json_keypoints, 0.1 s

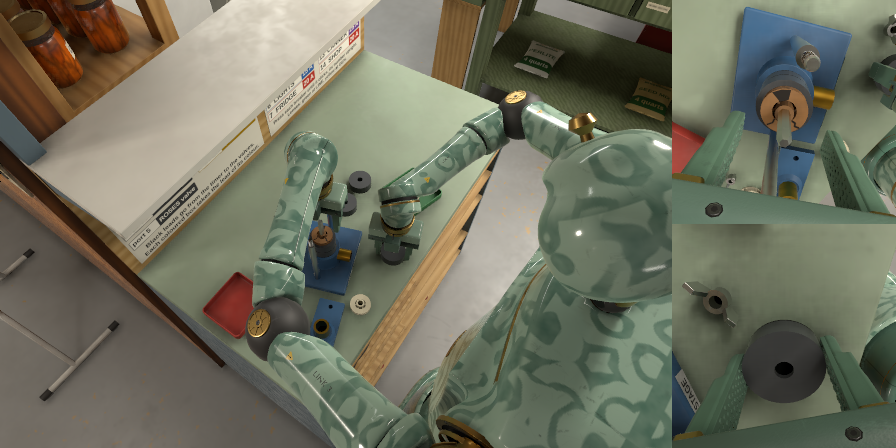R 383 -135 15, 0 0 -100, -91 -42 0, 57. L 501 -27 161, 0 1 -100, -91 -42 0, 62. Base. Camera 126 295 942, 38 -37 -85, -76 -65 -5
{"right": {"points": [383.3, -135.7, 134.9, 418.1, -119.1, 14.8, 348.1, -151.9, 14.9]}, "left": {"points": [500.7, -28.0, 281.0, 463.9, -44.6, 160.8, 538.0, -10.0, 161.2]}, "base": [0.0, 0.0, 0.000]}

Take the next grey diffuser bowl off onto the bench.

{"right": {"points": [383.2, -135.6, 134.3, 415.3, -120.2, 14.3, 350.8, -150.5, 14.3]}, "left": {"points": [500.0, -27.6, 252.4, 463.5, -44.2, 132.2, 537.6, -9.8, 132.7]}}
